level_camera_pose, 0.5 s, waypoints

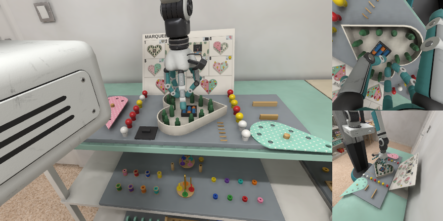R 35 263 542, 3 100 0, -93 3 36, 20, tips 0 -18 147, 112 -36 130, 11 14 146, -10 15 147, -110 -36 132. Base. Camera 1179, -4 52 85, 100 8 0
R509566386503600500407503536020t500500500i500500500m500500500r500500500l500500500 B500500500

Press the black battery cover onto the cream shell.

R508565385500600500408500539021l497499498
